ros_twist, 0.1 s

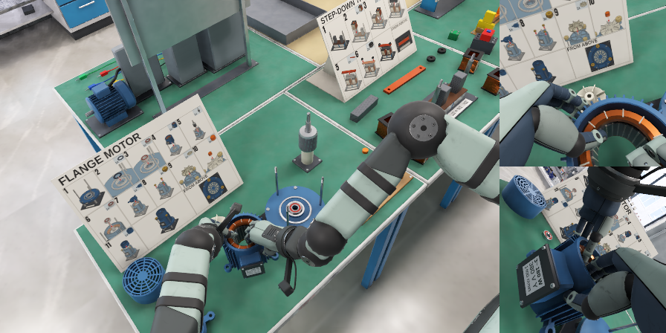R 522 78 122, 27 1 -96, 93 24 27, 16, tips 16 29 103, 16 58 105, 3 58 105, -10 65 102. L 605 107 120, -12 -54 -83, -95 -18 25, 24, tips 16 -20 104, 19 -57 105, 3 -56 105, -10 -51 102. Base. Camera 179 297 902, 53 -35 -77, -64 -76 -10

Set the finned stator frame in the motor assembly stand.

right_twist: {linear: {x: 0.005, y: -0.019, z: 0.173}, angular: {x: 0.01, y: -0.02, z: 0.22}}
right_gripper: {position: 0.002}
right_thumb: {thumb_x: 0.000, thumb_y: 0.000, thumb_z: 0.000}
right_index: {index_x: 0.000, index_y: 0.000, index_z: 0.000}
right_middle: {middle_x: 0.000, middle_y: 0.000, middle_z: 0.000}
right_ring: {ring_x: 0.000, ring_y: 0.000, ring_z: 0.000}
left_twist: {linear: {x: 0.001, y: -0.002, z: 0.165}, angular: {x: 0.00, y: 0.00, z: 0.24}}
left_gripper: {position: 0.009}
left_thumb: {thumb_x: 0.000, thumb_y: 0.000, thumb_z: 0.000}
left_index: {index_x: 0.000, index_y: 0.000, index_z: 0.000}
left_middle: {middle_x: 0.000, middle_y: 0.000, middle_z: 0.000}
left_ring: {ring_x: 0.000, ring_y: 0.000, ring_z: 0.000}
cmd_vel: {linear: {x: 0.000, y: 0.000}, angular: {z: 0.00}}
